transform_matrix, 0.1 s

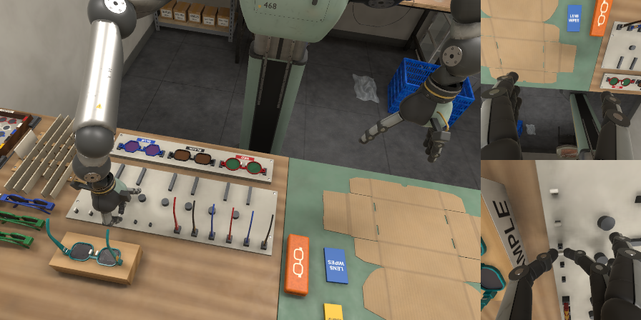R 647 -375 35, 0 1 -100, -100 1 0, 7, tips 0 -13 145, 23 81 143, 0 11 146, -23 86 142. L 487 290 327, 0 0 -100, 0 -100 0, 126, tips 0 76 145, 23 -74 147, 0 -74 147, -23 -74 147. Base. Camera 991 -34 815, -61 -4 -79, -16 98 8
right matrix: -0.014 -1.000 -0.001 0.647 -1.000 0.014 0.006 -0.375 -0.006 0.002 -1.000 0.035; gripper: 0.007; thumb: 0.000 -0.013 0.145; index: 0.023 0.081 0.143; middle: 0.000 0.011 0.146; ring: -0.023 0.086 0.142
left matrix: 1.000 0.000 -0.003 0.487 0.000 -1.000 0.001 0.290 -0.003 -0.001 -1.000 0.327; gripper: 0.126; thumb: 0.000 0.076 0.145; index: 0.023 -0.074 0.147; middle: 0.000 -0.074 0.147; ring: -0.023 -0.074 0.147
base: 0.000 0.000 0.000

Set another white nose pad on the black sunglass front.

right matrix: -0.014 -1.000 -0.002 0.623 -1.000 0.014 0.005 -0.363 -0.005 0.002 -1.000 0.051; gripper: 0.000; thumb: 0.000 -0.005 0.141; index: 0.023 0.077 0.145; middle: 0.000 -0.002 0.140; ring: -0.023 0.089 0.140
left matrix: 1.000 0.000 -0.002 0.486 0.000 -1.000 0.000 0.290 -0.002 0.000 -1.000 0.327
